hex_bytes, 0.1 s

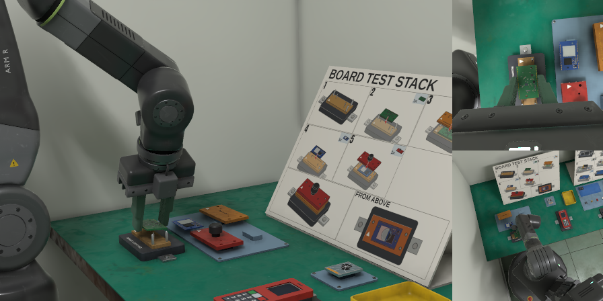R -137 344 1120, -19 91 36, 88 0 47, 35. Camera 392, -1 20 98, 100 4 0

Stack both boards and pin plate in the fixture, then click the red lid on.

7F47FF816800800800C14
